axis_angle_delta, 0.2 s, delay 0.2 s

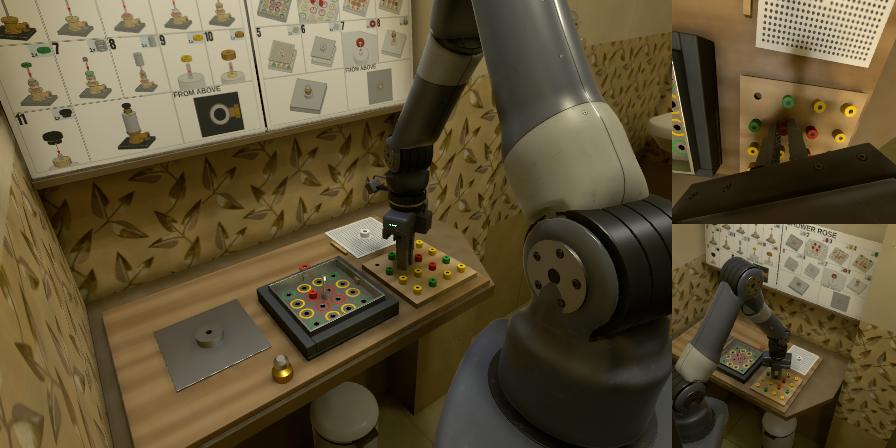R 351 -260 40, -1 0 -100, -2 -100 0, 13. Base. Camera 109 390 492, 46 -75 -47, -87 -50 -5

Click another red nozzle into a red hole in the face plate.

position: 0.1 0.3 2.7; rotation: -0.81 -0.55 -0.21 0.1; gripper: 0.0
base: 0.0 0.0 0.0
